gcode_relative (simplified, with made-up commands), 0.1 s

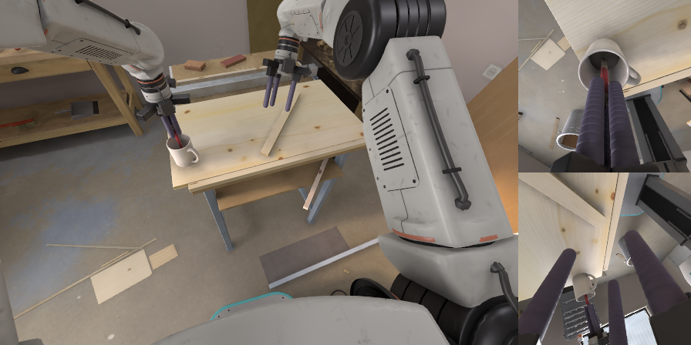R 688 -212 1093, -40 30 -87, -59 -80 0, 70. L 675 125 1058, 1 0 -100, -10 -99 0, 9. Camera 130 -19 1504, 58 -14 -80, -24 -97 0

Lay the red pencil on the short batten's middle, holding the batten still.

T2 G91 G1 X-1.0 Y-1.9 Z23.1 A-0.6 B-0.4 C0.0 S0.0
